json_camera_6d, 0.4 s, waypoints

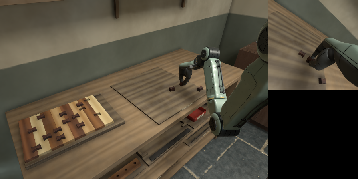R 305 -52 1067, -1 80 60, -39 -55 73, 0, tips 19 41 149, 21 69 151, 8 52 80, -13 49 71. Base. Camera 649, 0 -83 -56
{"arm": {"position": [0.305, -0.052, 1.067], "rotation": [-0.919, 0.227, -0.323, -0.395, -0.551, 0.735], "gripper": 0.000, "thumb": [0.019, 0.041, 0.149], "index": [0.021, 0.069, 0.151], "middle": [0.008, 0.052, 0.080], "ring": [-0.013, 0.049, 0.071]}, "base": [0.000, 0.000, 0.000]}

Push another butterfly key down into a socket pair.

{"arm": {"position": [0.192, -0.032, 1.038], "rotation": [-0.908, 0.235, -0.346, -0.418, -0.546, 0.726], "gripper": 0.000, "thumb": [0.020, 0.049, 0.147], "index": [0.022, 0.062, 0.149], "middle": [0.008, 0.053, 0.078], "ring": [-0.013, 0.050, 0.070]}, "base": [0.000, 0.000, 0.000]}
